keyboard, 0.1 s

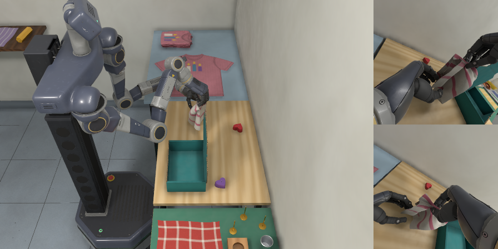R 50 993 1166, 0 100 0, 99 0 -14, 0, tips 16 44 122, 16 59 126, 3 56 126, -13 49 121, -28 51 109. L 35 1088 1223, 1 24 -97, -100 0 -1, 28, tips 15 -26 124, 21 -69 125, 4 -68 125, -12 -69 121, -28 -71 109. Base. Camera 1178, -1 70 71, 100 1 0

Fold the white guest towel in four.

L> x5 thumb 0 -5 0 index 0 4 0 middle 0 5 0 ring 0 4 0 little 0 5 0
